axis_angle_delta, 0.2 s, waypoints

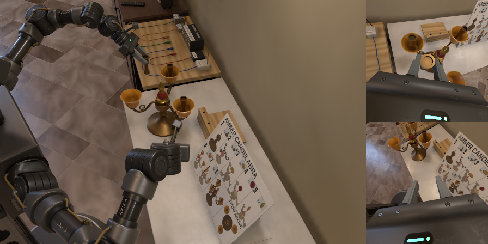R 479 -375 376, 46 59 -67, 79 -62 0, 44. L 690 154 319, 48 -51 -71, -73 -69 0, 31. Base. Camera 110 -967 1215, 40 57 -72, 82 -58 -1

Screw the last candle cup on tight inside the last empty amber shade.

right position: 0.0 0.0 0.0
left position: -1.1 -0.6 0.1; rotation: 0.00 0.01 1.00 1.8; gripper: 0.0
base: 0.0 0.0 0.0
